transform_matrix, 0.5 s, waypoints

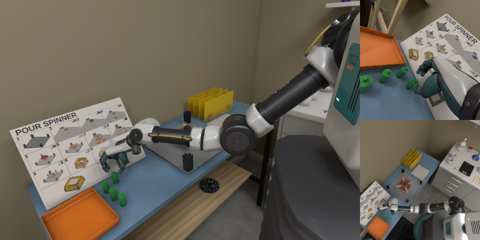R 676 -178 68, 25 7 -97, 93 25 26, 34, tips 15 22 124, 23 71 125, 6 71 125, -10 40 66, -21 39 59. Base. Camera 229 357 573, 27 -86 -44, -96 -28 -5
matrix: -0.259 0.933 0.249 0.676 0.966 0.250 0.068 -0.178 0.001 0.258 -0.966 0.068; gripper: 0.034; thumb: 0.015 0.022 0.124; index: 0.023 0.071 0.125; middle: 0.006 0.071 0.125; ring: -0.010 0.040 0.066; little: -0.021 0.039 0.059
base: 0.000 0.000 0.000

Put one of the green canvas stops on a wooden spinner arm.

matrix: -0.258 0.933 0.250 0.677 0.966 0.248 0.072 -0.179 0.006 0.260 -0.966 0.042
